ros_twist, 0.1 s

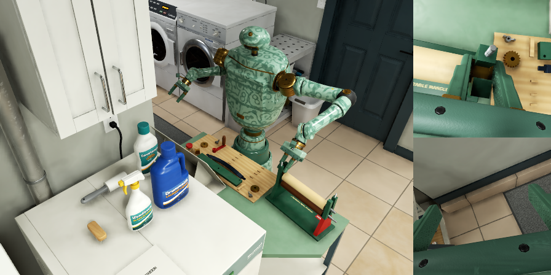R 243 -527 875, 75 -16 -65, -20 -98 0, 110. L 432 496 997, 59 -8 -80, -13 -99 0, 26. Base. Camera 1534 1066 2098, -56 -55 -61, -71 71 1

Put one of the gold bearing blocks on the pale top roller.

right_twist: {linear: {x: 0.000, y: 0.000, z: 0.000}, angular: {x: 0.00, y: 0.00, z: 0.00}}
right_gripper: {position: 0.110}
left_twist: {linear: {x: 0.001, y: 0.000, z: -0.009}, angular: {x: 0.00, y: 0.00, z: 0.00}}
left_gripper: {position: 0.041}
cmd_vel: {linear: {x: 0.000, y: 0.000}, angular: {z: 0.00}}
